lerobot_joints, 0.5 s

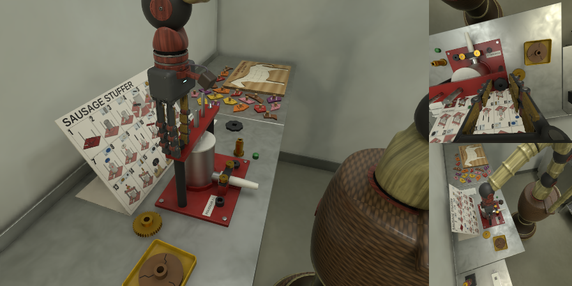R joints -29 7 28 91 0 54 23, 515 270 226, 0 -1 -100, -11 99 -1, 43. Torso joints 261. Camera 185 618 560, 45 -68 -58, -83 -56 2
{"j1.pos": -29.3, "j2.pos": 6.8, "j3.pos": 28.1, "j4.pos": 90.7, "j5.pos": -0.5, "j6.pos": 54.1, "j7.pos": 23.4, "grip.pos": 33, "t1.pos": 261.0}

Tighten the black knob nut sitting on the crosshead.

{"j1.pos": -29.2, "j2.pos": 6.9, "j3.pos": 28.1, "j4.pos": 90.7, "j5.pos": -0.3, "j6.pos": 54.2, "j7.pos": -47.4, "grip.pos": 33, "t1.pos": 261.0}
